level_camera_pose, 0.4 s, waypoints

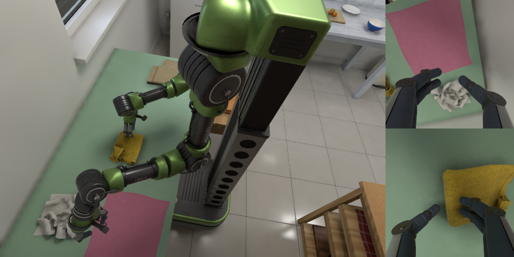R -226 1004 667, -4 98 -19, -13 -20 -97, 36, tips 0 -27 145, 12 26 147, -12 26 147. L -260 865 173, 0 100 1, -50 0 -86, 32, tips 0 25 146, 12 -24 147, -12 -24 147. Base. Camera 1190, 8 82 57, 100 -9 0
R443751417496598481487480403036t500500500i500500500m500500500 L435716293500600501450500414032t500500500i500500500m500500500 B500500500

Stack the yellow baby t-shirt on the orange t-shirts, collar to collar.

R443757417497598480486480403036m500500499
